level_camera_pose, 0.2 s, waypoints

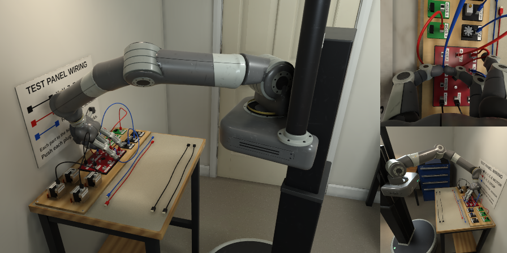R -393 646 1080, 15 90 41, 96 -4 -27, 0, tips 0 -13 159, 30 95 176, 0 10 161, -30 95 175. Base. Camera 694, 0 45 89, 100 1 0
R402661520515590541596496473000t500500500i500500500m500500500r500500500 B500500500

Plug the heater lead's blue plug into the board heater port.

R402662520515590541596496473000t500509494m500488492r500499500 B501500500
